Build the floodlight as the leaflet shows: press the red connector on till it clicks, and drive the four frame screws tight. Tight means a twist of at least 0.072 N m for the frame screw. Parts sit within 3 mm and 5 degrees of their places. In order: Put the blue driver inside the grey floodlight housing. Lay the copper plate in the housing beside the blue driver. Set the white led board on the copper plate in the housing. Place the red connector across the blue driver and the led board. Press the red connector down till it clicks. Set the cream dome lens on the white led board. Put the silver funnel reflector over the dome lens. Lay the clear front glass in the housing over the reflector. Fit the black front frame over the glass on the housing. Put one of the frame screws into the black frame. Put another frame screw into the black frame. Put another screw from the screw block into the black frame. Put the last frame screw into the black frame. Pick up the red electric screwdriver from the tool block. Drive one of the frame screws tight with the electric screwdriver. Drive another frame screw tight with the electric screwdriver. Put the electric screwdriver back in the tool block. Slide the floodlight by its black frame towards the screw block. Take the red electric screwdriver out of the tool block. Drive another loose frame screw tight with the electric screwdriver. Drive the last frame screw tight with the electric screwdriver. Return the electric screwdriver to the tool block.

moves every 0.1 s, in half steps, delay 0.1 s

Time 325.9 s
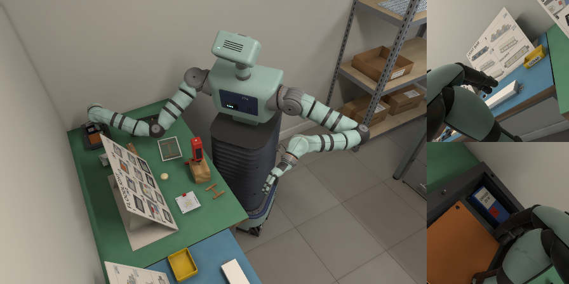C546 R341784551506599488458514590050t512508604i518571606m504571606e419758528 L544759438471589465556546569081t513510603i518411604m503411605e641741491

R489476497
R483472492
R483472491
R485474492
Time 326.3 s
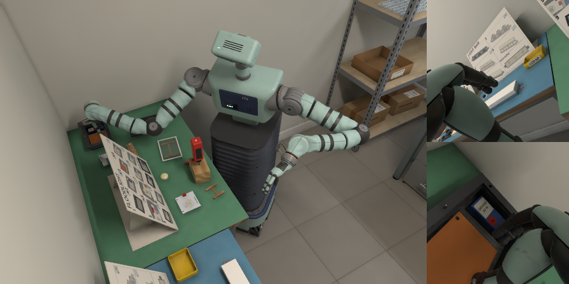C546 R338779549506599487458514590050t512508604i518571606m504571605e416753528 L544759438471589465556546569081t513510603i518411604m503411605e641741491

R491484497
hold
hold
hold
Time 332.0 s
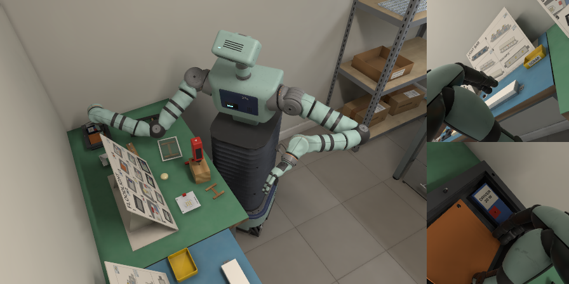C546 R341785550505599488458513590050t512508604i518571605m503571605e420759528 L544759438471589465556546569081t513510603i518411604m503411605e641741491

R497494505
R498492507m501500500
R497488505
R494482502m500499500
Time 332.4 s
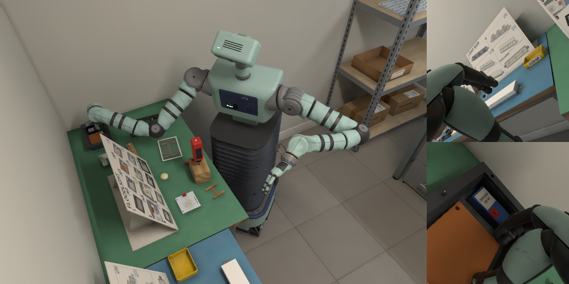C546 R341784551506599487458514590050t512508604i518571605m504571605e420759529 L544759438471589465556546569081t513510603i518411604m503411605e641741491

R491480498m499500500
R488478495
R485476492
R485476492
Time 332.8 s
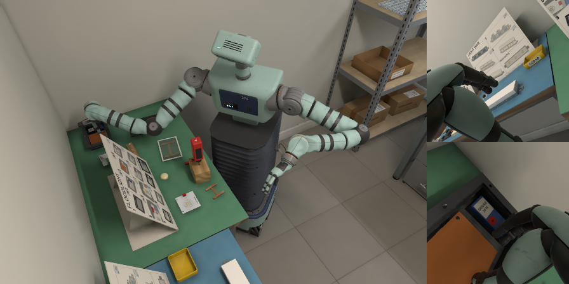C546 R338780550506599487458514590050t512508604i518571605m503571605e417755529 L544759438471589465556546569081t513510603i518411604m503411605e641741491

R488478495
R493486498
hold
hold
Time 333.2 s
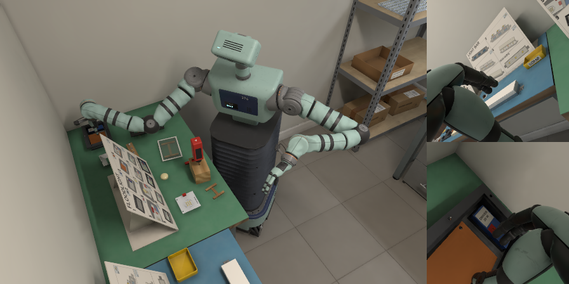C546 R336777548506599487458514590050t512508604i518571605m503571605e415751529 L544759438471589465556546569081t513510603i518411604m503411605e641741491

hold
R506506507502498501500
R511516509505498503500
R509516510505500503500
R506516507
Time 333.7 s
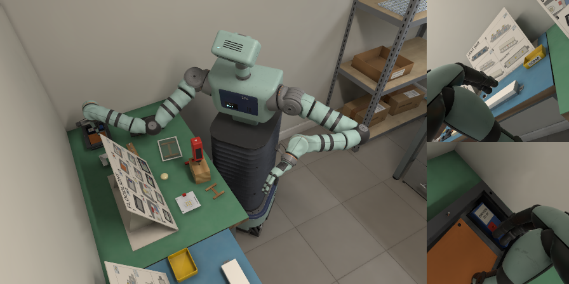C546 R337779549505599490457511590050t512508604i518571605m503571605e416754529 L544759438471589465556546569081t513510603i518411604m503411605e641741491

R504514505
R503514503
R502512501
R502510501
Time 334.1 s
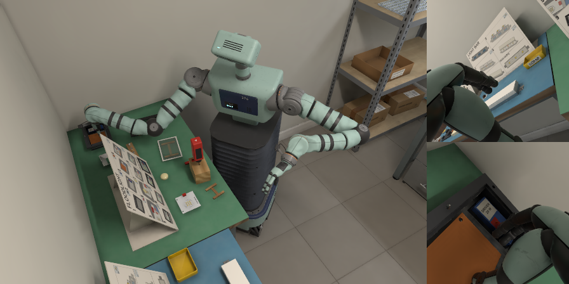C546 R338783550504599490457511590050t512508604i518571605m503571605e418757530 L544759438471589465556546569081t513510603i518411604m503411605e641741491

R502508501
R501504502
R501504502
R501504502m501501500
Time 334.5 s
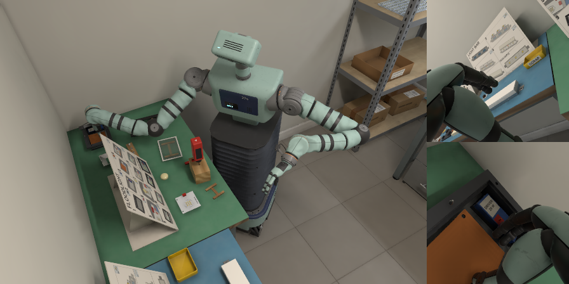C546 R338785550504599491457510590049t512508604i518571605m503570605e418758530 L544759438471589465556546569081t513510603i518411604m503411605e641741491

hold
R499504502
R501504502
R502504501m500502501
R503504503
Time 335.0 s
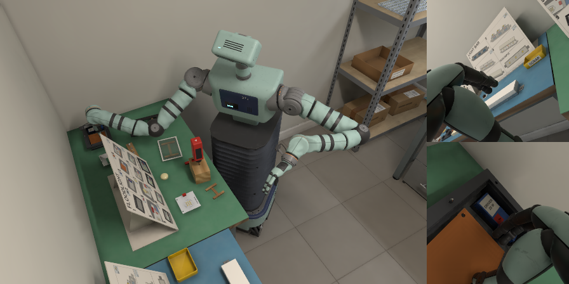C546 R338785550504600491457510590049t512508604i518571605m504570605e419759530 L545759438471589465556546569081t513510603i518411604m503411605e641741491

R503504503
R505504503
R505504503m499501500
R505504503
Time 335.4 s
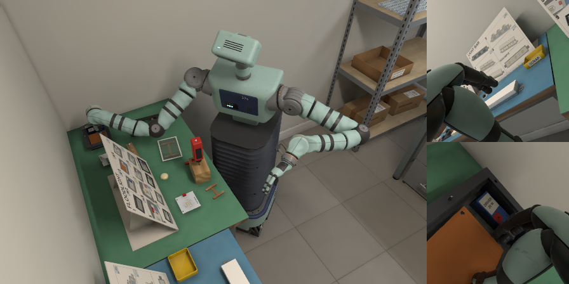C546 R339785550504600491457509590050t512508604i518571605m504571605e419759529 L544759438471589465556546569081t513510603i518411604m503411605e641741491

Rm498501500
R504502505
R506502505
R506502505
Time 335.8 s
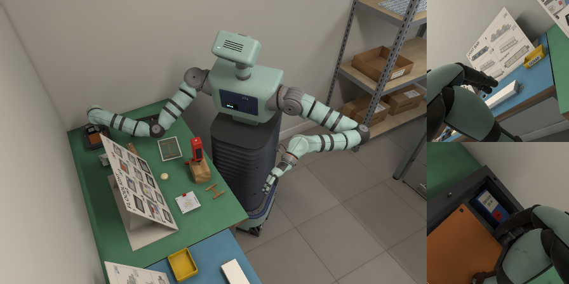C546 R340785550504600491457510590049t512508604i518571605m503570605e420760529 L544759438471589465556546569081t513510603i518411604m503411605e641741491

hold
R504500505
R506500505m500503501
hold
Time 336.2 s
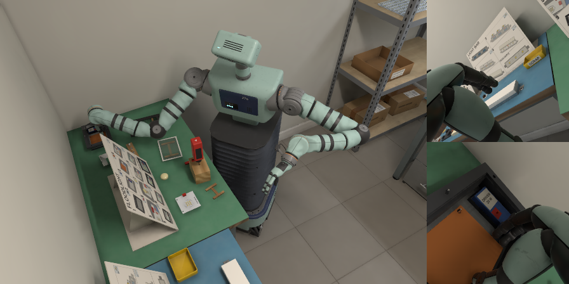C546 R341785550504599491457510590049t512508604i518571605m503570605e421760529 L544759438471589465556546569081t513510603i518411604m503411605e641741491

hold
hold
R497496505
R495490506500502500500m500503500
R493480504
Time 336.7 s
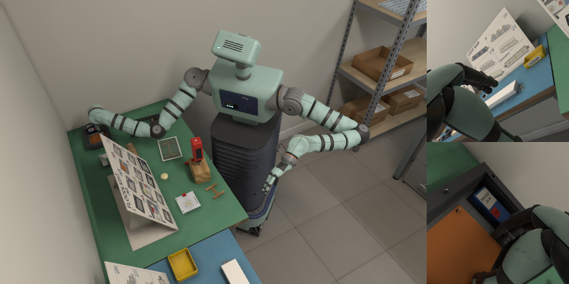C546 R341785551504599491457510590049t512508604i518571605m503570606e421760529 L544759438471589465556546569081t513510603i518411604m503411605e641741491

R492474500m500501499
R493468496m500499499
R494462495498498501500m500498500
R508456506499492502500m500499500
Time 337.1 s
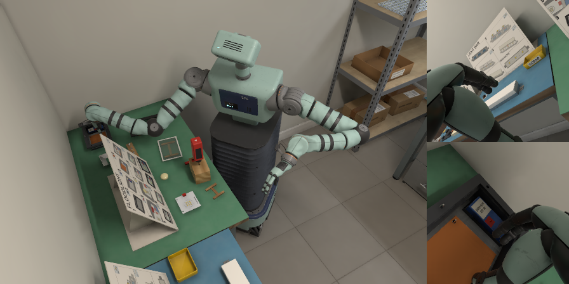C546 R339778550504599490458510590050t512508604i518571605m503572605e418755528 L544759438471589465556546569081t513510603i518411604m503411605e641741491

R527452521499484504500e513512496
R541446532498478507500e520522496
R546444536498474507500
R541454534499478504500
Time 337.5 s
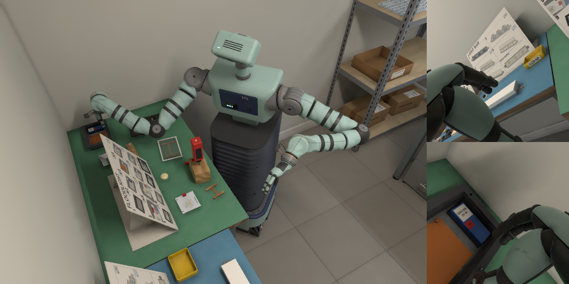C546 R345768555501599490446509583050t512508604i518571605m503571605e421757527 L544759438471589465556546569081t513510603i518411604m503411605e641741491

R530466524499484502500
R514480512
R504492505500498500500
hold
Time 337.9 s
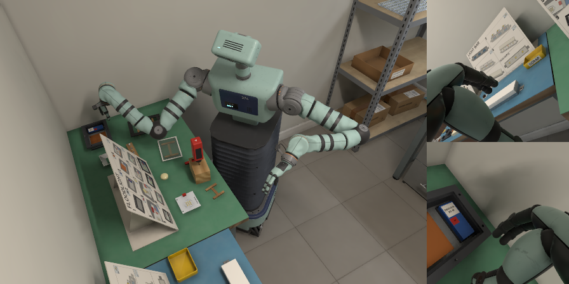C546 R350762559500599489437509577050t512508604i518571605m503571605e422759526 L544759438471589465556546569081t513510603i518411604m503411605e641741491

hold
hold
B498505501
B495514503
B492523505
